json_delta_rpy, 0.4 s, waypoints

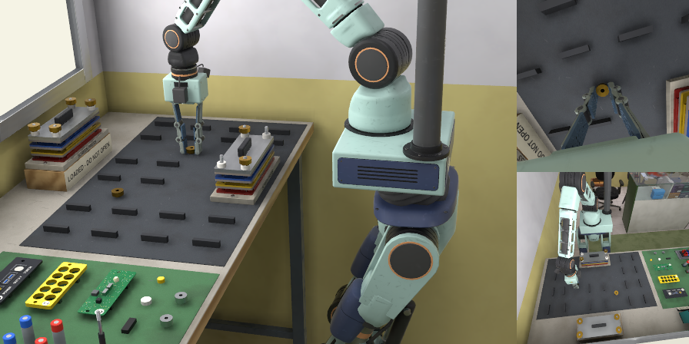R 522 -133 24, 0 0 -100, -100 -2 0, 25. Base. Camera -194 1584 776, 27 -87 -41, -96 -28 -5

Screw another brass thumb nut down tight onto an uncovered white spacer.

{"arm": {"position": {"x": -0.9, "y": 0.3, "z": 24.0}, "grip": 0.12}, "base": {"forward": 0.2, "left": -0.1, "turn_left": 0.0}}
